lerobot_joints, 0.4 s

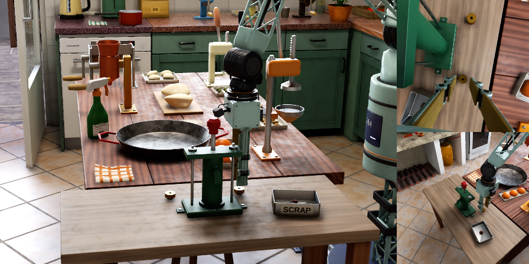R joints -26 50 105 1 25 25, 716 336 823, -1 0 -100, 1 -100 0, 44. Torso joints 160. Camera 1190 2127 1562, -18 -93 -31, -98 19 1
{"j1.pos": -25.9, "j2.pos": 50.1, "j3.pos": 105.3, "j4.pos": 0.8, "j5.pos": 24.8, "j6.pos": 24.6, "grip.pos": 25, "t1.pos": 160.1}

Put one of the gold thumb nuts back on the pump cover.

{"j1.pos": -26.1, "j2.pos": 50.9, "j3.pos": 105.3, "j4.pos": 0.1, "j5.pos": 23.8, "j6.pos": 25.4, "grip.pos": 25, "t1.pos": 160.2}
